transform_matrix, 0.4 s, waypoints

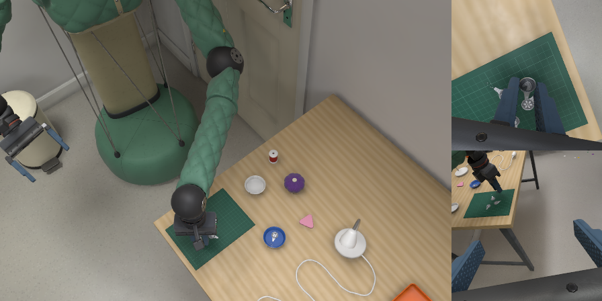R 640 -348 255, 79 33 -51, 37 -93 -3, 110. L 966 -77 51, 11 -3 -99, -49 -87 -3, 19. Camera 1488 -157 1347, -49 19 -85, 47 88 -8
right matrix: 0.484 0.370 0.793 0.640 0.169 -0.929 0.331 -0.348 0.859 -0.026 -0.512 0.255; gripper: 0.110
left matrix: 0.864 -0.491 0.113 0.966 -0.491 -0.871 -0.034 -0.077 0.115 -0.026 -0.993 0.051; gripper: 0.019

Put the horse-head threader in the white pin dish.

right matrix: 0.483 0.369 0.794 0.639 0.170 -0.929 0.329 -0.347 0.859 -0.024 -0.512 0.256
left matrix: 0.799 -0.471 0.374 0.912 -0.475 -0.876 -0.086 0.053 0.368 -0.110 -0.923 0.071; gripper: 0.018
